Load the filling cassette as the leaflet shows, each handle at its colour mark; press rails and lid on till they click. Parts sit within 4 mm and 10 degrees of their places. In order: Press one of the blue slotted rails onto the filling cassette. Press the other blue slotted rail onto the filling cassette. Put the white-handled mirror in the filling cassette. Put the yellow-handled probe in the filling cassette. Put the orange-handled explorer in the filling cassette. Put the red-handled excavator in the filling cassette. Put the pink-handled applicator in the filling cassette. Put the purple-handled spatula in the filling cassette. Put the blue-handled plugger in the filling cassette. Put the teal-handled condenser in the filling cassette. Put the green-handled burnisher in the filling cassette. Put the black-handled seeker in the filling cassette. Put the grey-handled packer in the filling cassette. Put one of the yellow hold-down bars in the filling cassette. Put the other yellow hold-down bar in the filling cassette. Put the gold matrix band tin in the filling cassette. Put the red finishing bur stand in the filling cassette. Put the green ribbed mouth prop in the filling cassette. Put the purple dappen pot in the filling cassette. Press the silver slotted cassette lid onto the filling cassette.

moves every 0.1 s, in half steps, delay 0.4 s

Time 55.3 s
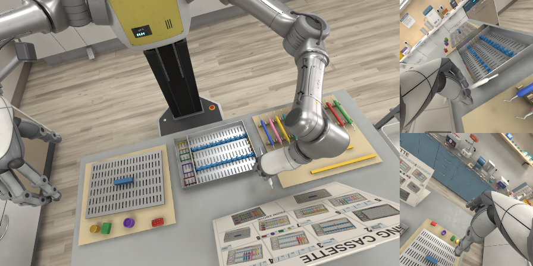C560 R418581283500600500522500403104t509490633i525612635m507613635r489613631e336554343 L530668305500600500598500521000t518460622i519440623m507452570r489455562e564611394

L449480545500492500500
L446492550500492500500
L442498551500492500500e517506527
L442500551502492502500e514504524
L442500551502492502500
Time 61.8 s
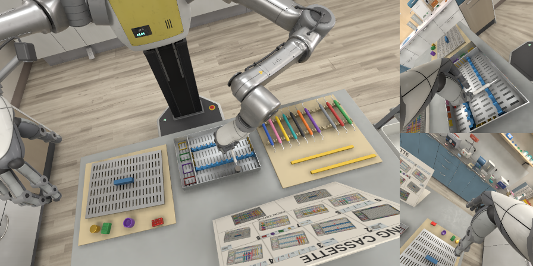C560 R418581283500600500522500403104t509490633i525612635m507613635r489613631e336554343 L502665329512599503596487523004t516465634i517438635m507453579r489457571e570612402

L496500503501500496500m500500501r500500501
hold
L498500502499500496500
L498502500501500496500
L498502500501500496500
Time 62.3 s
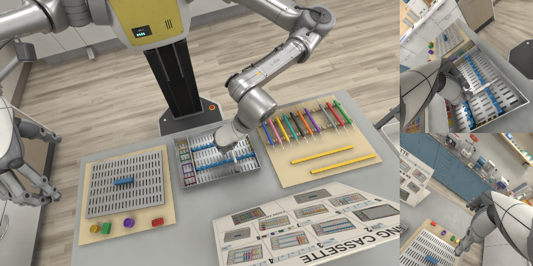C560 R418581282500600500522500403104t509490633i525612635m507613635r489613631e336554343 L501666329516599504596484523002t516463634i517437635m507453581r489456571e569611401

hold
L498500502499500496500
L498500502501500496500
L498500502
hold
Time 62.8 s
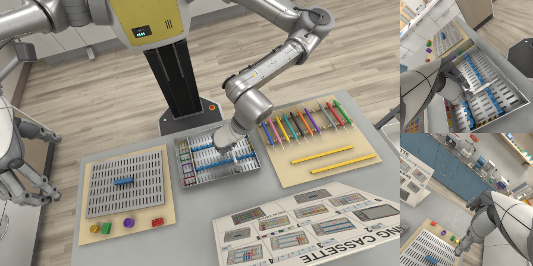C560 R418581282500600500522500403104t509490633i525612635m507613635r489613631e336554343 L501666328519598505595481523002t516463634i517437635m507453581r489457572e569611400

hold
hold
L503514504
L505528505
L507534505
L507528503t500498500i500501500
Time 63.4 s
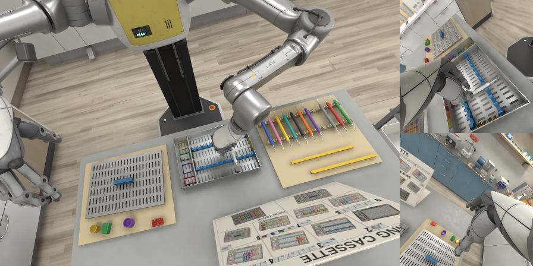C560 R418581282500600500522500403104t509490633i525612635m507613635r489613631e336554343 L501667328520598505595479523002t516463634i517437635m507453581r489457572e568610399

L503518504t501495500i500505500
L500506502t501495500
Lt500496499i500503499
Lt501493497i501505497m500500497r500500497
Lt501493497
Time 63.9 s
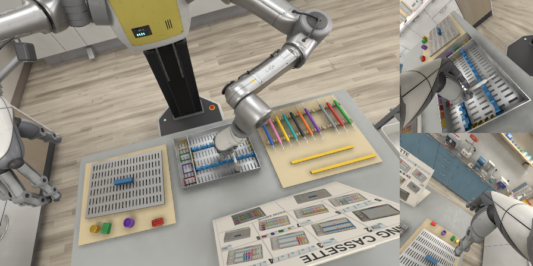C560 R418581282500600500522500403104t509490633i525612635m507613635r489613631e336554343 L502674329520598505595479523001t516462635i517437636m507453580r489457572e568614400

Lt501492498i501507498m500500496r500500497
L498496502m500500497r500500497
L498484502
L501472504t501492498m500500497r500500497
L511462506501500494500
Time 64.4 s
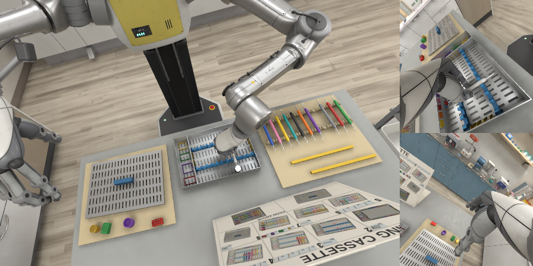C560 R418581282500600500522500403104t509490633i525612635m507613635r489613631e336554343 L503674329520598505595479523000t517461634i517438635m507452578r489457569e568614400

L524462508502498487500t500492498m500500497r500499498
L536470508503498481500
L543482511506498477500
L543490511506500477500
L538494510504500479500
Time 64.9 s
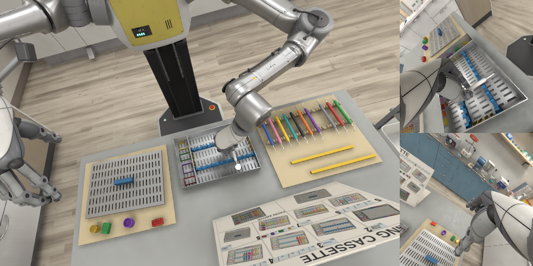C560 R418581282500600500522500403104t509490633i525612635m507613635r489613631e336554343 L504668329523597505594476523000t517460635i517438636m507452574r489456565e569610400

L523496506504500487500
L509498505501500494500
hold
L498498502
L498500502
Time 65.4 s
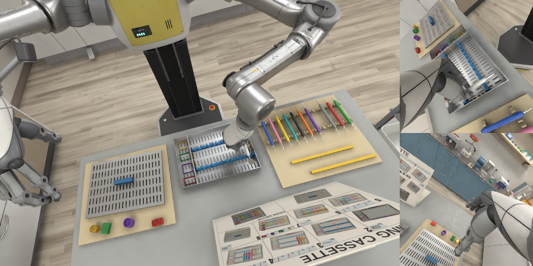C560 R418581282500600500522500403104t509490633i525612635m507613635r489613631e336554343 L515665332541591510588458522000t517460635i517438636m507452572r489456564e570604399

L498514502502500500500
L498528502t500494498i501506498
L500530502502500502500t500498500i500502500
L500526502t500501500i500499500
L501514504
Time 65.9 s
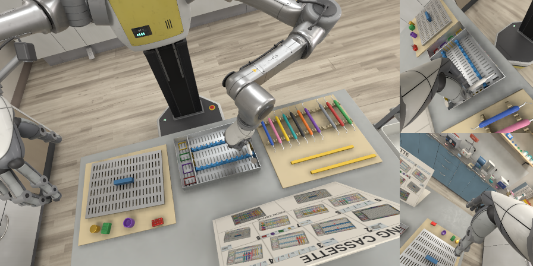C560 R418581283500600500522500403104t509490633i525612635m507613635r489613631e336554343 L515666332542590510588457522000t517460635i517438636m507452572r489456564e570605399

L501504504t500501500
L496498503t500502500i500499500
L494498501t499505500i499497500
L494498501t499507500i499495500m500500502r500500502
Lt499506499i499497499m500502504r500501504
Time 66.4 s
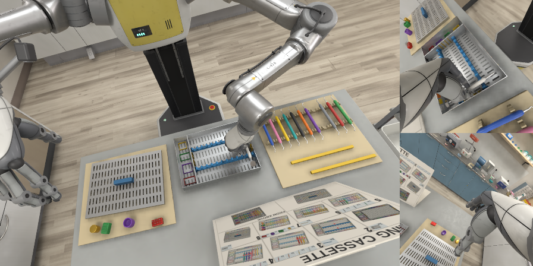C560 R418581282500600500522500403104t509490633i525612635m507613635r489613631e336554343 L515671332541591511588458522000t517460635i517436636m507452572r489456564e569608399

Lm500501505r500501505
Lm500501504r500501504
Lr500500503
L500490502m500500502
L500472502m500499502
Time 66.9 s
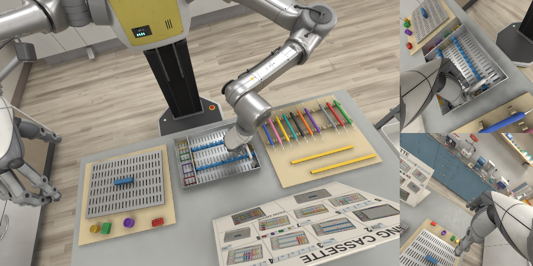C560 R418581282500600500522500403104t509490633i525612635m507613635r489613631e336554343 L514671332541591511588458522006t516466634i517433635m507453575r489456567e569608399

L507460505t500501501i500501500r500500501
L522462512497500505500t500497501i500504501
L544472521496500511500t501496500
L568488531495500519500i500501500
L586500538496500523500t500497500i500501499
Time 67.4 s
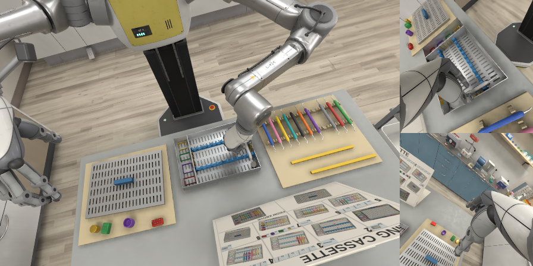C560 R418581282500600500522500403104t509490633i525612635m507613635r489613631e336554343 L515667332541591511588458522009t515468634i517433635m507453580r489457571e570606399

L592504539494500523500
L592504539494500523500
L590504537496500523500t500499500e529478572
L581502535496500521500
L566502527495500517500
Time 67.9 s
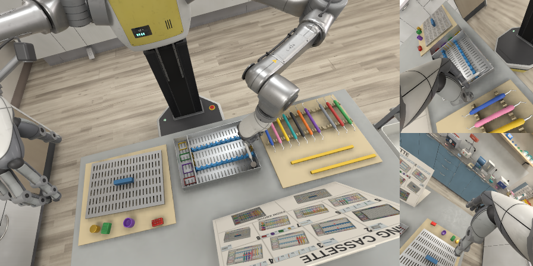C560 R418581283500600500522500403104t509490633i525612635m507613635r489613631e336554343 L529664338528596507593471523003t516464634i517436635m507453580r489457571e580601417

L544502521498500511500
L520500511499500506500
hold
hold
hold
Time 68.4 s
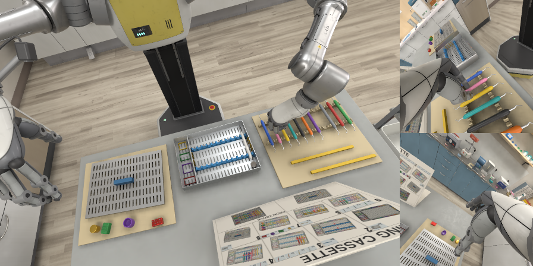C560 R418581283500600500522500403104t509490633i525612635m507613635r489613631e336554343 L549666346510599502597490524002t516463634i517437635m507453580r489457571e586597433

hold
L500508502
L500520502
L498528502
L498528502t500498500i500501500
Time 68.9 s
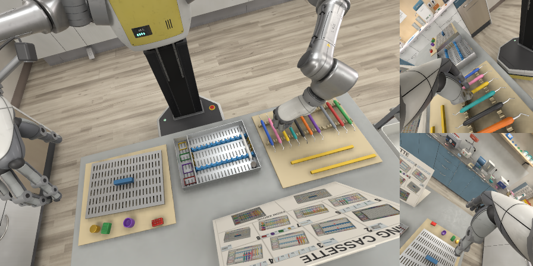C560 R418581282500600500522500403104t509490633i525612635m507613635r489613631e336554343 L551666347508600502597492524002t516463634i517437635m507453580r489457571e586597433

L498518502502500498500t501495500i501504500
L498506502t501495500
Lt500498499i500501499
Lt500494498i500505498m500500498r500500498
Lm500500496r500500497
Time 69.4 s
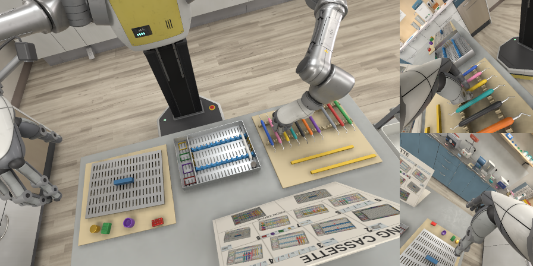C560 R418581282500600500522500403104t509490633i525612635m507613635r489613631e336554343 L551672347508600502597492524001t516462635i517437635m507453580r489457571e585600433

Lt501494498r500500497
Lm500500497r500500497
Lm500500497r500500497
L498488502m500500497r500500497
L498470502
